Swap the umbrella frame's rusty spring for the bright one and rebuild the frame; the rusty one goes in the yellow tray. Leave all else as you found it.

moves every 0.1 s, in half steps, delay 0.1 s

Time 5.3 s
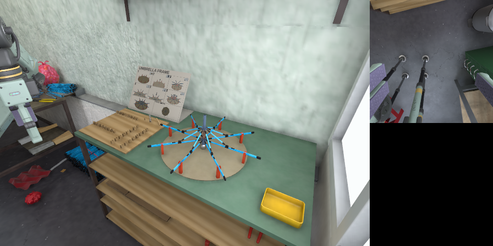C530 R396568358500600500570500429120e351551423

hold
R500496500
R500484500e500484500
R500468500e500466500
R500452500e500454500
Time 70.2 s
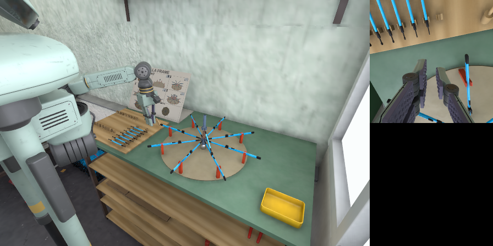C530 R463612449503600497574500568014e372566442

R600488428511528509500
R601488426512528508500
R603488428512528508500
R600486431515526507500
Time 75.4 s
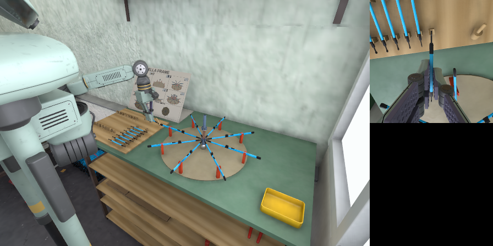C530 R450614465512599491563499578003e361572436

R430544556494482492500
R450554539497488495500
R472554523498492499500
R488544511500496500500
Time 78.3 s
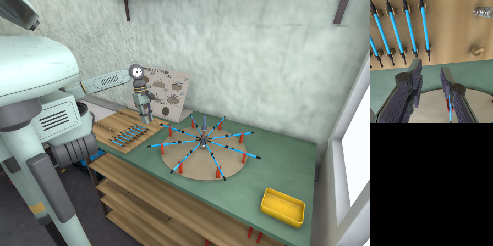C530 R453616467513599489565500576028e362576437

R603442446505528504500
R603442446506528505500
R605440446506530505500
R605442446505530504500
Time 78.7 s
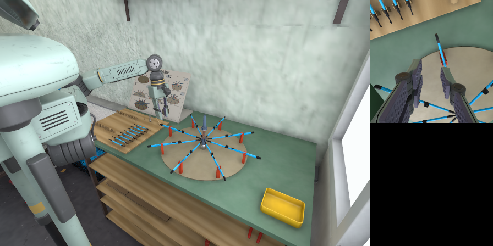C530 R476603455506599492581500559028e386564447

R605442446506528502500
R605442446506528502500
R605442446506528502500
R605444446506530502500
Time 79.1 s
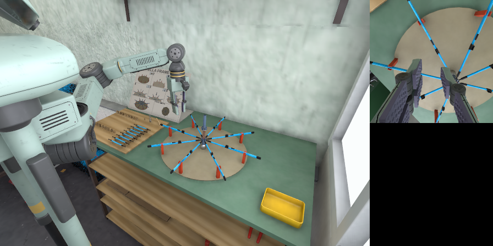C530 R498591443502600495591500541028e410554450

R598452448507528501500
R589462453507524501500
R571484464506520500500
R555504473506516500500
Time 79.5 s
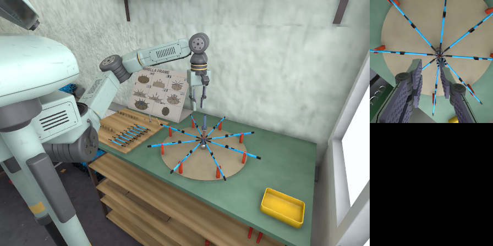C530 R517583433500600499597501524028e431548446

R530518487
R514520493
R503516500
hold
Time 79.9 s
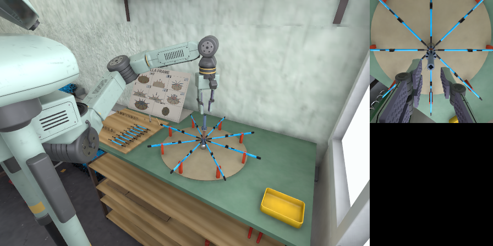C530 R521586432500600500598500521028e435549446

hold
hold
R500518500500502500500
R500536500
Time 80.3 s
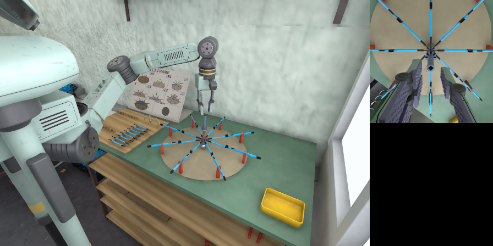C530 R521588432500600501598500520028e435550446

R502546501
R500540503
R500530500
R498520499498500499472
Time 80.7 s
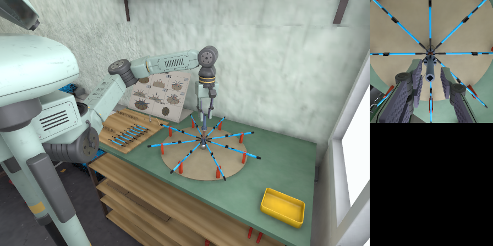C530 R521596432500600500598500520028e434554448

R500510500
R499504502500500500500
R500500500
hold
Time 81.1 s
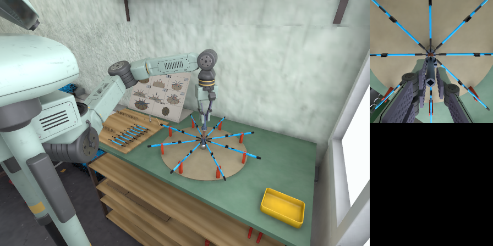C530 R521597432500600500598500520011e433554448

hold
hold
hold
R500498500
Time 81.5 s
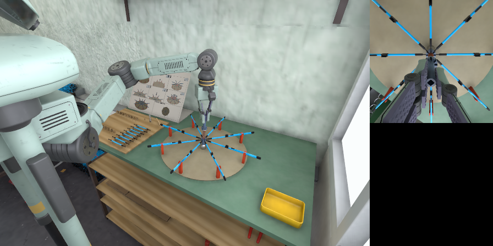C530 R521597432500600500598500520010e434554448

R500488500
R500476500
R500454500
R500438500
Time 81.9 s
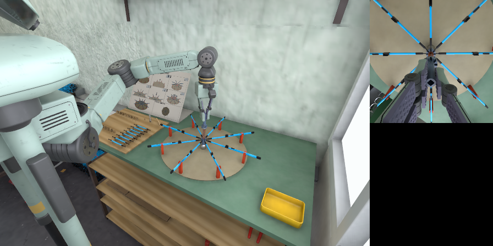C530 R521592432500600500598500520010e434552447

R497438497
R489448491
R473478479
R454510468
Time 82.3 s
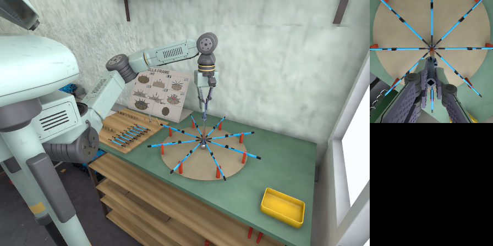C530 R518582430500600500598500520010e433547446

R432538454
R420554446
R414568441
R415578442
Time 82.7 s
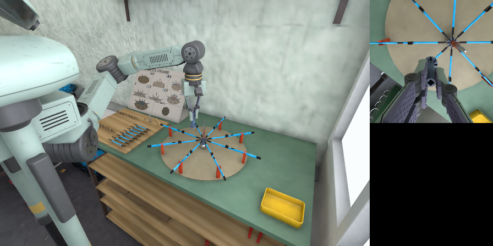C530 R503592419501600501598499520010e419551449

R424592447
R439600457
R464598474
R484586488
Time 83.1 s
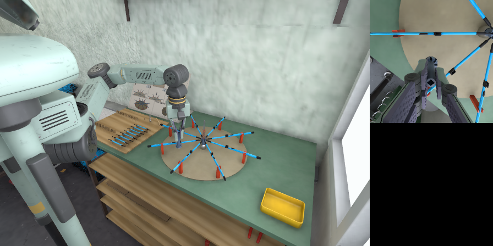C530 R491609411500600501598500520010e411557451

R495568496
R498550499
R500530500
R500518500
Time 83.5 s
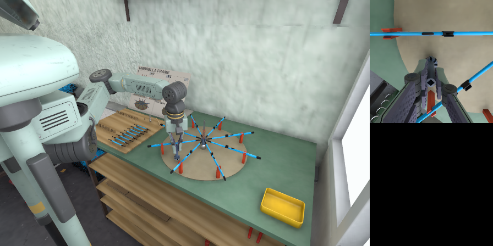C530 R490622410500600500598500520010e410564453

hold
hold
hold
R500500500500500500518
hold
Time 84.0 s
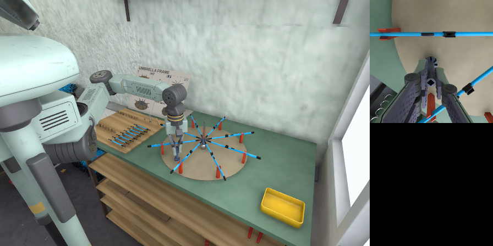C530 R490624410500600500598500520010e410565453

hold
hold
hold
hold
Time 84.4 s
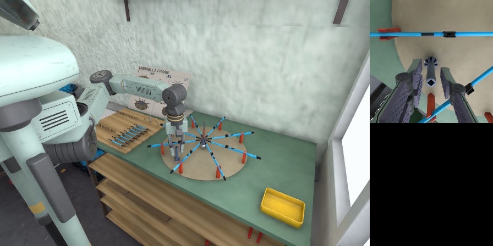C530 R490624410500600500598500520028e410565453

R500494500
R500482500
R502460501
R503436503
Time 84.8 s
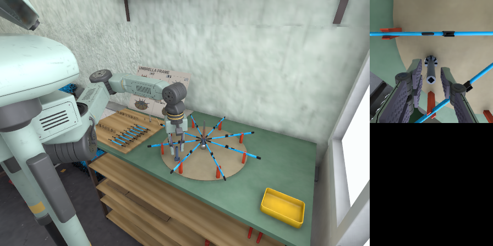C530 R490620410500600500598500520028e410563452

R516412512
R539398526
R562402541
R583412557
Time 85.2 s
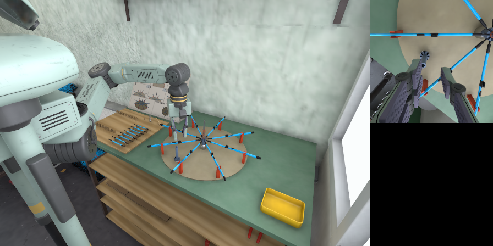C530 R495603414500600500598500520028e412557451

R591430563
R592446564
R581468557
R564492545
